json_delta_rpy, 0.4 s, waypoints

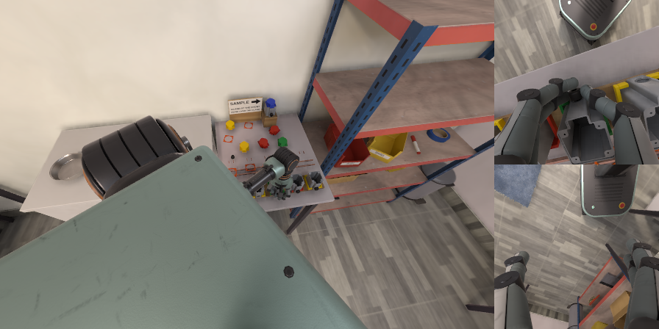R 181 -255 99, 1 0 -100, 0 100 0, 126, tips 0 -75 146, 12 74 147, -12 74 147. L 404 217 40, -8 -13 -99, -62 78 -5, 7, tips 0 13 145, 12 -6 143, -12 -16 147. Base. Head 51 57. Camera 95 54 795, 34 42 -84, 78 -63 0

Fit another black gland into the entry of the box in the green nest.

{"right": {"position": {"x": -0.2, "y": 0.0, "z": 0.0}, "rotation": {"roll": -0.1, "pitch": -0.7, "yaw": 0.0}}, "left": {"position": {"x": 1.2, "y": 2.0, "z": 0.4}, "rotation": {"roll": -0.1, "pitch": 0.0, "yaw": 0.0}, "grip": 0.00, "thumb": {"thumb_x": 0.0, "thumb_y": -10.1, "thumb_z": -4.6}, "index": {"index_x": 0.0, "index_y": 0.1, "index_z": 0.0}, "middle": {"middle_x": 0.0, "middle_y": 16.6, "middle_z": -6.8}}, "base": {"forward": -0.1, "left": 0.1, "turn_left": 0.0}, "head": {"pan": -0.1, "tilt": 0.0}}
